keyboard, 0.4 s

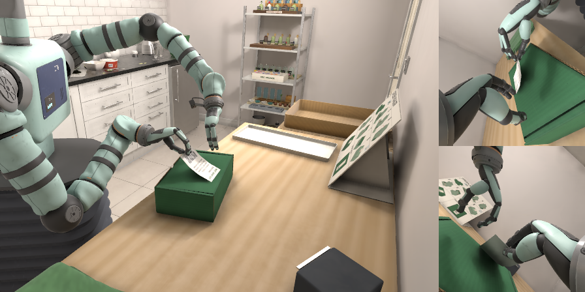R -84 380 800, 71 67 -21, 64 -74 -19, 0, tips 13 33 103, 17 42 104, 3 42 104. L -6 391 883, 19 97 -14, 8 12 99, 40, tips 13 -13 105, 18 -65 106, 3 -66 105. Base. Camera 528, 1 41 91, 100 -2 0

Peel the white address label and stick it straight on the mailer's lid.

R> f1 w1
